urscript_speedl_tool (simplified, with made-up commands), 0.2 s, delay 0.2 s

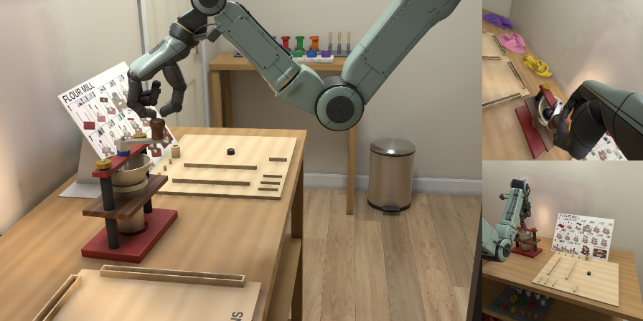R -184 324 1099, -1 100 0, -97 -1 -26, 0, tips 22 40 129, 25 65 131, 8 53 89, -14 49 80. Base. Camera 582, -1 36 93, 100 3 0

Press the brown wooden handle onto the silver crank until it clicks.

speedl(in_tool([0.000, 0.001, 0.021, 0.00, 0.00, 0.00]), a=5)
rq_move(255)
set_thumb([0.000, 0.015, 0.000])
set_index([0.000, 0.000, 0.000])
set_middle([0.000, 0.000, 0.000])
set_ring([0.000, 0.000, 0.000])
set_base([0.000, 0.000, 0.00])
